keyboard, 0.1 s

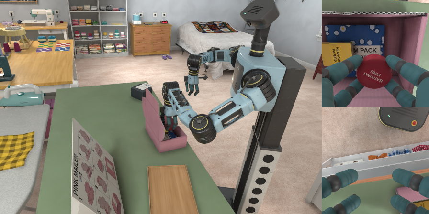R 214 626 1286, 0 100 0, 13 0 -99, 37, tips 18 -27 111, 19 27 111, -19 26 111, -19 -26 111. L 68 687 1018, 0 100 -1, 37 -1 -93, 29, tips 19 21 131, 19 -24 131, -19 -23 131, -19 20 131. Base. Camera 1655, 2 49 87, 100 -4 0

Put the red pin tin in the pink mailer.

L> f8 s1 x15
